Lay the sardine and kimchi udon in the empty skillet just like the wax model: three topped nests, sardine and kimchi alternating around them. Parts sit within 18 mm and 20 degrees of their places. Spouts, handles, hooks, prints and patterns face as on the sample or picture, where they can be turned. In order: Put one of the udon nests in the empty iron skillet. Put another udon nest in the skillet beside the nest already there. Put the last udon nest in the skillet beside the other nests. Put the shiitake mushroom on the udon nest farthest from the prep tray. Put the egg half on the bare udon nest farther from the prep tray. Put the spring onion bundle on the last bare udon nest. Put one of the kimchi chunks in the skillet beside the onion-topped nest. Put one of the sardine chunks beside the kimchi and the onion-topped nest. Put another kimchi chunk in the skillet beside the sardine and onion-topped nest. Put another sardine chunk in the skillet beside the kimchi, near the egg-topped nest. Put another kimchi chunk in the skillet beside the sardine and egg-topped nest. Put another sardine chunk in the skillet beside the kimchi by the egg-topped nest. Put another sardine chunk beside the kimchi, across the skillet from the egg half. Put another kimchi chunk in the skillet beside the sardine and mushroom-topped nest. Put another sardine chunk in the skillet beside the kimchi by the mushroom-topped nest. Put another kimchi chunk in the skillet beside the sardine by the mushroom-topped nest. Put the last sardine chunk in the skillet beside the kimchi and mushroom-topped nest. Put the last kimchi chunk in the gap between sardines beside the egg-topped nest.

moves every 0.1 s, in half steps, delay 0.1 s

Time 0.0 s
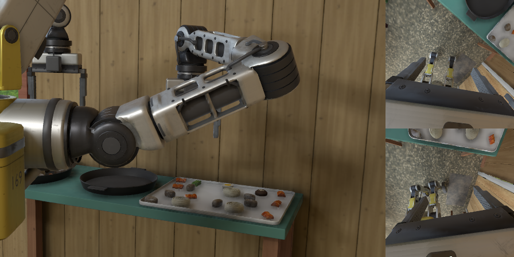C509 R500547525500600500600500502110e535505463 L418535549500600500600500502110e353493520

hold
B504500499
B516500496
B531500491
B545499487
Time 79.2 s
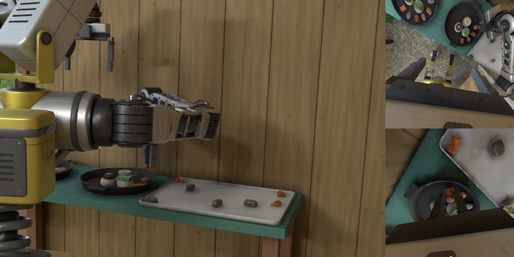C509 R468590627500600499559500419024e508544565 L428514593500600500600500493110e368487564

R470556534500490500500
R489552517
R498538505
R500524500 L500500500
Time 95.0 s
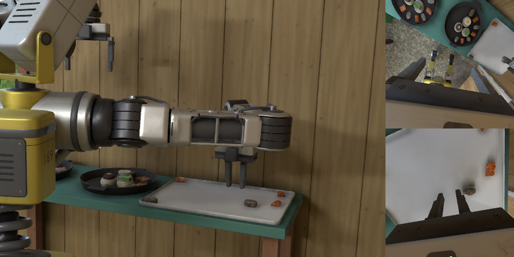C509 R540592582504600509591500458029e544538505 L428514593500600500600500493110e368487564

R602500482504504499500
R590500485
R562508490
R530516495
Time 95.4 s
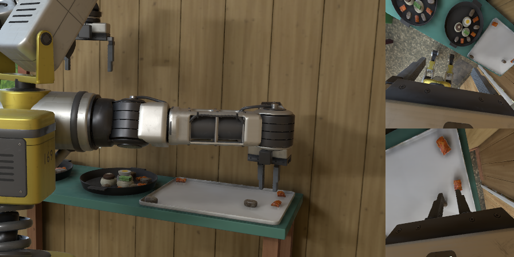C509 R559592579504599510590500457029e544537502 L428514593500600500600500493110e368487564

R510518498
R502514499
hold
R498502501
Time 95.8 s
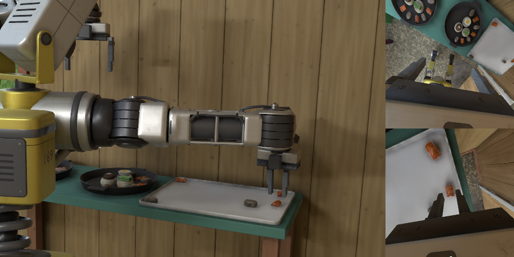C509 R563595578505599510590500457029e544537502 L428514593500600500600500493110e368487564

hold
hold
R500508500491504503500
R499518503484508508500
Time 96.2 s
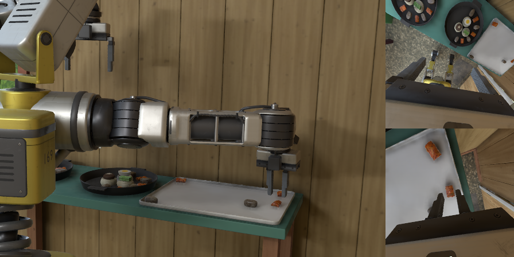C509 R563596578505599510590500457029e544537502 L428514593500600500600500493110e368487564

R499522503486508507500
R500522500489506506500
R502518499494504502500
R500512500
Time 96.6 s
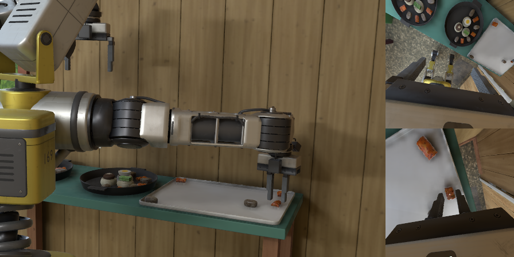C509 R563601579500600500588500452029e544540509 L428514593500600500600500493110e368487564

R500506500
R498502501
R496500501
R496500501500500500497
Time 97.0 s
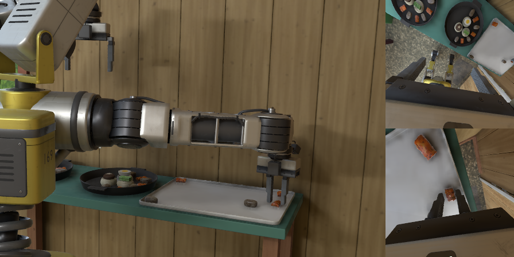C509 R563602579500600500588500452029e544540509 L428514593500600500600500493110e368487564

R498504501
R500508500500500500497
hold
R500506500
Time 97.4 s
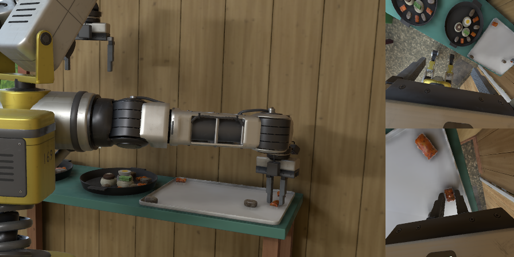C509 R562602579500600500587499452024e544540509 L428514593500600500600500493110e368487564

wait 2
R500494500
R498478501
R489452504500502500500
R472436506500504500500
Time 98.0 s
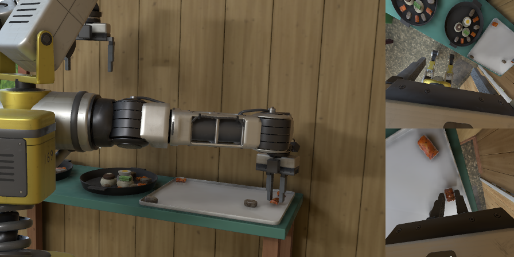C509 R562599579500600499587499451024e544540509 L428514593500600500600500493110e368487564

R443442512500506500500
R415462518500506500500e502492506
R397482522500508500500e500496517
R394494523501508502500e497500522
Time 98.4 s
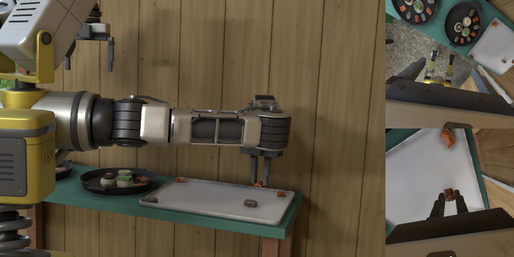C509 R545588582501600500585499447024e544538511 L428514593500600500600500493110e368487564

R394500523499508503500e496504531
R394500523498508501500
R394500523500508500500
R393500522501508502500
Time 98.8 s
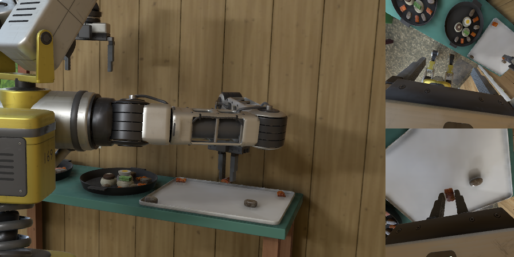C509 R525588587501600499582499443024e543539516 L428514593500600500600500493110e368487564

R393502522501510502500
R394502523500510500500
R394500523500508500500
R394498523500508500500
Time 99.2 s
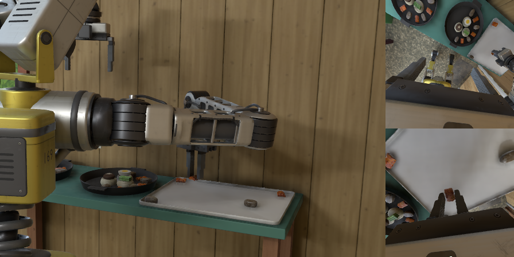C509 R500588592500600499578499437024e538542532 L428514593500600500600500493110e368487564

R394500523501508502500e461504574
R394500523501508502500e454504574
R394500523500508500500e448506574
R393500522500508500500e443504572
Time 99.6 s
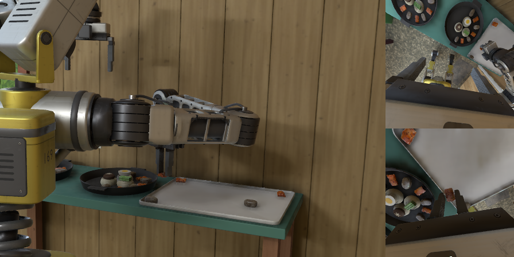C509 R477588597500600499574499432024e528544548 L428514593500600500600500493110e368487564

R393500522501508502500
R394500523501508502500
R396500523500508500500
R396500523500508500500
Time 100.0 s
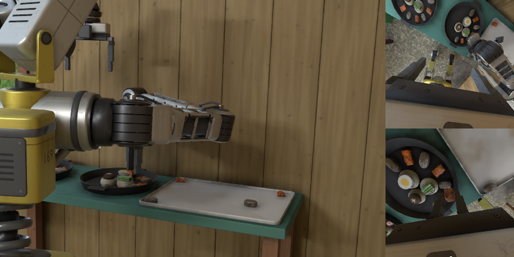C509 R457588601500600499570499429024e517544559 L428514593500600500600500493110e368487564

R394506523501508502500
R397516522501508502500
R419538517500508500500
R446556511502506499500
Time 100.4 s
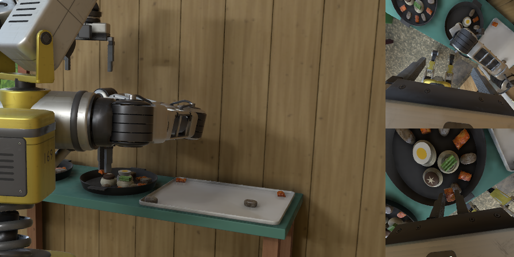C509 R435591606500600499566499425024e499545570 L428514593500600500600500493110e368487564

R474554505
R492540503
R498524501
R500514500500500500507
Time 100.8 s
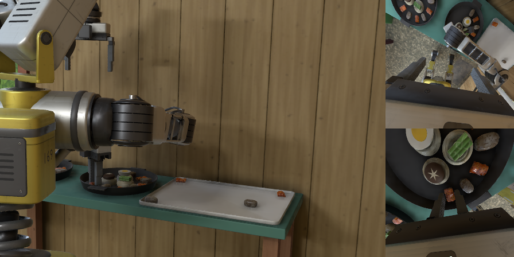C509 R430601607500600500564500423024e493550571 L428514593500600500600500493110e368487564

R500506500
hold
hold
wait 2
R500488500
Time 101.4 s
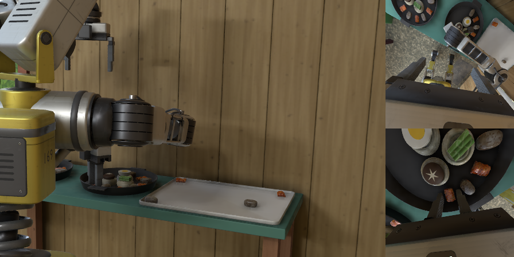C509 R430602607500600500564500423031e493550571 L428514593500600500600500493110e368487564

R502474499
R516452496500506500500
R533440490500514500503
R563450481500522500500
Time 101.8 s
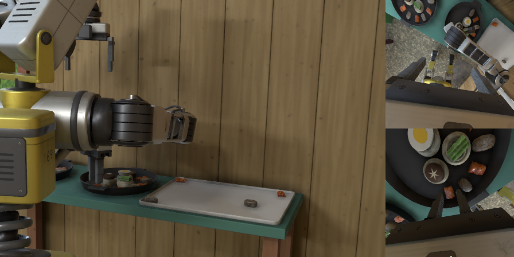C509 R431597606500600500563500422031e494548571 L428514593500600500600500493110e368487564

R589470474498526501500
R602488472498530501500
R606496470500530500500
R606500468500530500500
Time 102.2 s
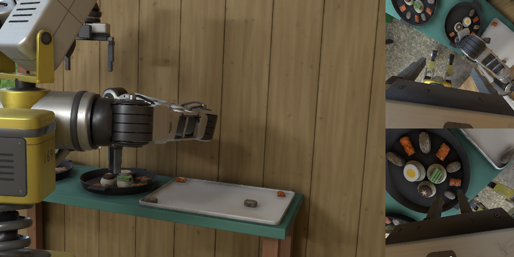C509 R448589602500600500547500412034e509545565 L428514593500600500600500493110e368487564

R604502469500530500500
R604502469499530498500
R604500471497530499500
R606500470498530501500
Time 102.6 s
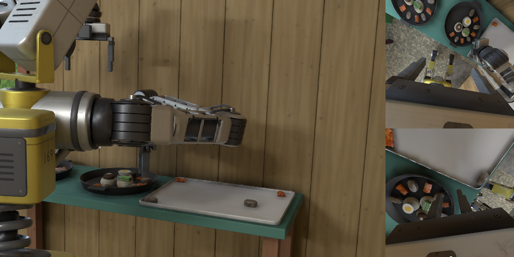C509 R470589595500600500527500404034e526545550 L428514593500600500600500493110e368487564

R606500468500530500500
R604500469500530500500
R604500471500530500500
R604500471499530498500
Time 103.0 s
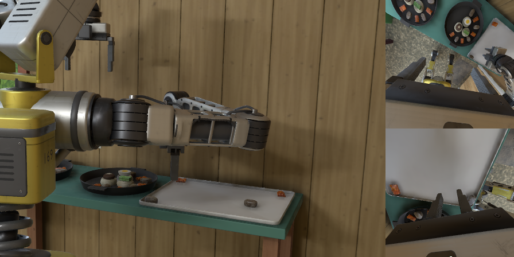C509 R493589589499600500504500400034e537543532 L428514593500600500600500493110e368487564

R604500471499532498500
R604500471500532500500
R606500470500530500500
R606500468500530500500
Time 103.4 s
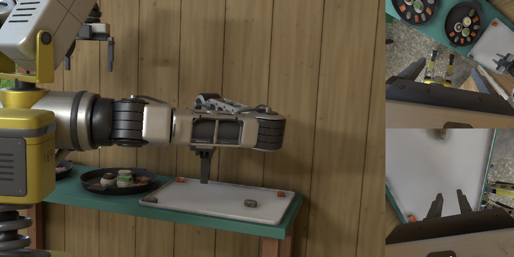C509 R515589582499600500481500402034e543540516 L428514593500600500600500493110e368487564

R602502470500530500500
R594508472499528498500
R581516477499524498500
R550524486
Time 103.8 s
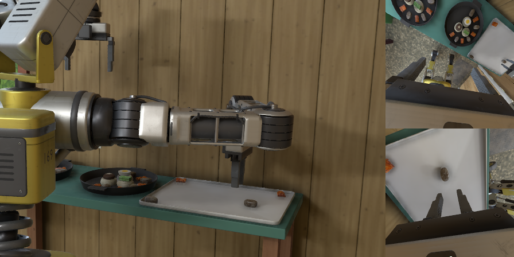C509 R539590575500600500458500409034e544537503 L428514593500600500600500493110e368487564

R519528495500504500500
R502524499
R498516501
hold
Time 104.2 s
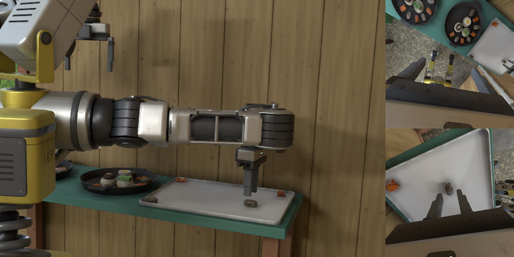C509 R544595574499600500455500411034e544537502 L428514593500600500600500493110e368487564

R500502500
hold
hold
R500510500
R500522500500500500497
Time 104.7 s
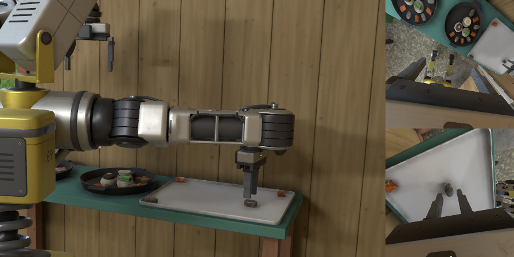C509 R543596574500600500455500411034e544537502 L428514593500600500600500493110e368487564

R500528500
R500526500500500500497
R500520500
R500514500500500500497
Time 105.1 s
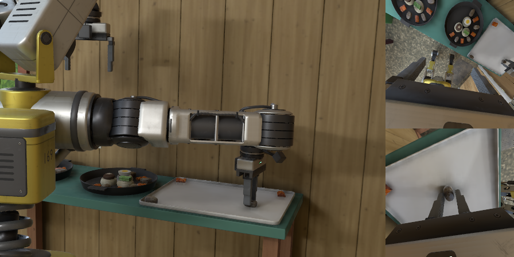C509 R543601574499600500455500411028e544538503 L428514593500600500600500493110e368487564

hold
R500502500500500500497
hold
R500500500500500500497
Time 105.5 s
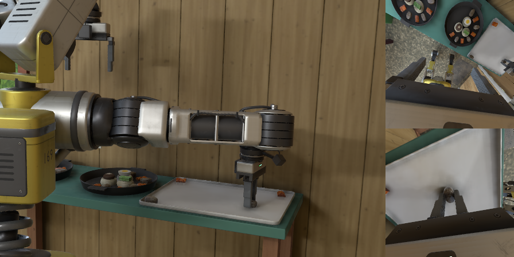C509 R543603574499600500455500411022e544538503 L428514593500600500600500493110e368487564

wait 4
R500488500
R498472501
R487450505500498500500
R470438511500494500500
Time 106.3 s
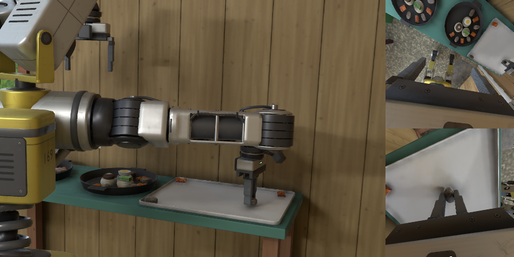C509 R543600574499600500455500411021e544538503 L428514593500600500600500493110e368487564

R440448522500490500500
R413466531500486500500
R398486537500484500500
R397496537500484500500e493510564
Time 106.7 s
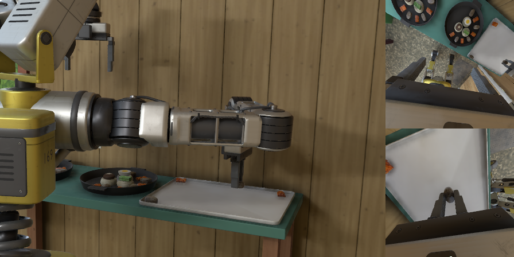C509 R529589579500600500463500407021e544539511 L428514593500600500600500493110e368487564

R397500537500484500500
R397498537500484500500
R397502537498486501500
R397500537501486502500
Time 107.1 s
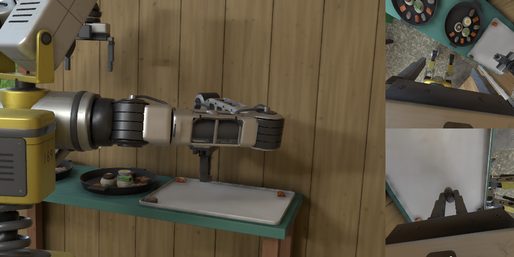C509 R510589586500600500473500404021e541541522 L428514593500600500600500493110e368487564

R397500537501484502500
R397500537500484500500
R397500537500484500500
R397500537500484500500e442504580
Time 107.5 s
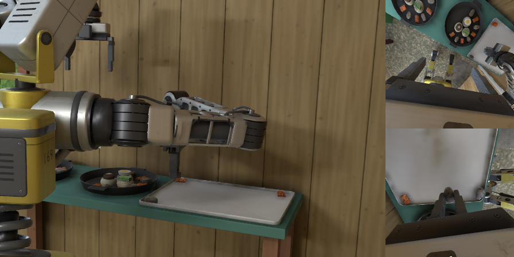C509 R487589594500600500484500401021e533545540 L428514593500600500600500493110e368487564

R397500537500484500500e438500576
R397500537501486502500e432500571
R397502537501486502500
R397500537502484499500
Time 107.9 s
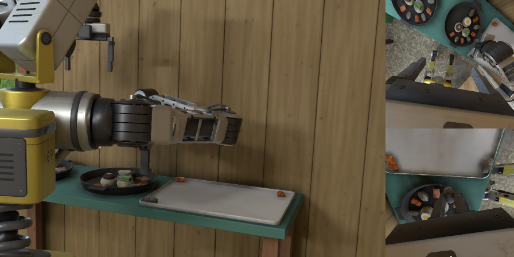C509 R465589602500600499495499400021e520545556 L428514593500600500600500493110e368487564

R396500535502484499500
R397500537501484502500
R397504537501484502500
R402514535500486500500
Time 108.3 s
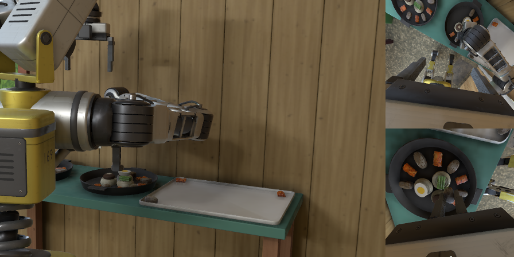C509 R443589610500600499507499400021e501545569 L428514593500600500600500493110e368487564

R421538528500488500500
R445556520503490501500
R472554510503494501500
R492540503
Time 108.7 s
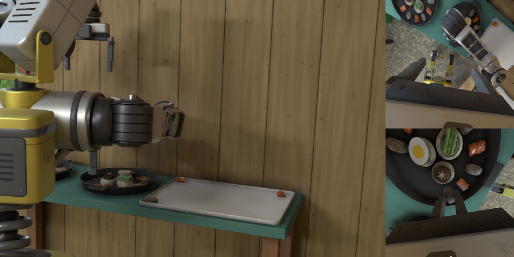C509 R426596616500600499516499401021e484547574 L428514593500600500600500493110e368487564

R500526500
R503516501500500500508
R501508502
R500504500
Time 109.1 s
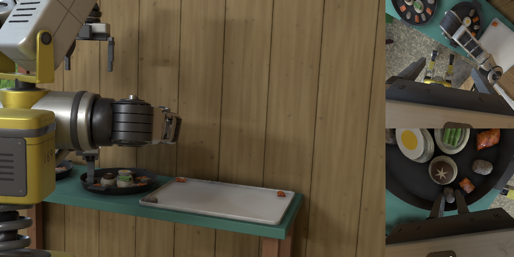C509 R425603616500600500517500401029e483550574 L428514593500600500600500493110e368487564

hold
hold
hold
R500486500
R502472499
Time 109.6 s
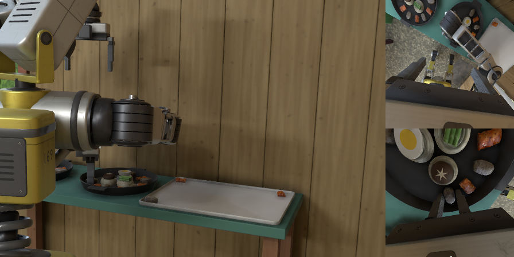C509 R425603616500600500517500401029e483550574 L428514593500600500600500493110e368487564

R513450502500502500500
R532438506500506500518
R560446512500510500500
R588466519500512500500
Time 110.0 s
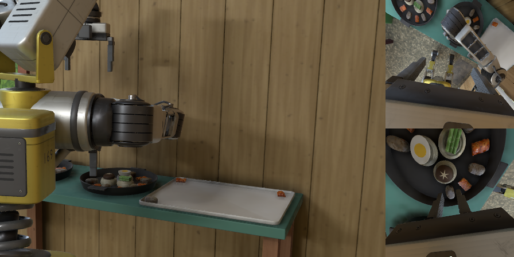C509 R428593617500600500515500401044e486545574 L428514593500600500600500493110e368487564

R605484520498512501500
R607494521500514500500
R607500521500514500500
R608500523500514500500
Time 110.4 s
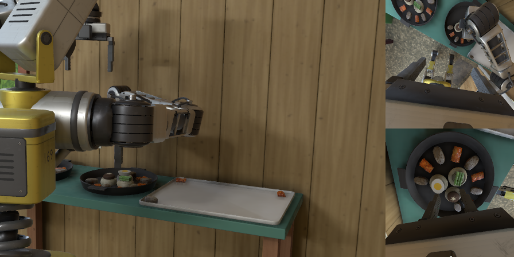C509 R451589622499600500504500400047e502543569 L428514593500600500600500493110e368487564

R608500523500514500500
R606500522499514498500
R607500521499514498500
R606502522500512500500
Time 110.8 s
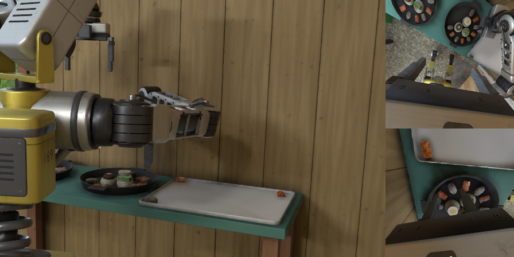C509 R471589626499600500495500400047e509542565 L428514593500600500600500493110e368487564

R599510520500512500500
R583518517500510500500
R550526510
R518528504502502499500
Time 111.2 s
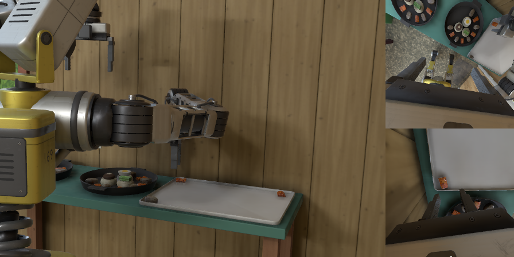C509 R492591630499600499486499401047e514542562 L428514593500600500600500493110e368487564

R503524501
R500516500
hold
hold
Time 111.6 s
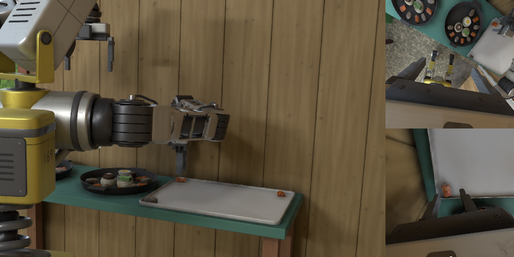C509 R494596630499600500486500401047e514544561 L428514593500600500600500493110e368487564

hold
hold
R500510500
R502520499500498500500
R502524499
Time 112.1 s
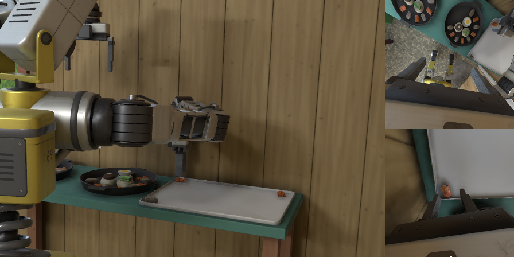C509 R494597630499600500486500401047e514545561 L428514593500600500600500493110e368487564

R500522500
R500516500
R500510500
R500506500
